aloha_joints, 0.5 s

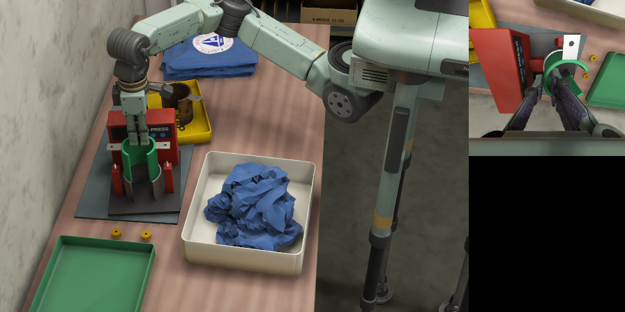R joints 22 104 -73 95 -74 104 -122, 673 235 169, 1 2 -100, -33 94 1, 12. Torso joints 499. Base. Camera 31 1442 1354, 24 -69 -68, -95 -30 -2
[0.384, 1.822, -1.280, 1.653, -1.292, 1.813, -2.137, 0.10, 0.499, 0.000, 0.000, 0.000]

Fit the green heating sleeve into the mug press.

[0.382, 1.814, -1.285, 1.651, -1.292, 1.813, -2.147, 0.00, 0.499, 0.000, 0.000, 0.000]
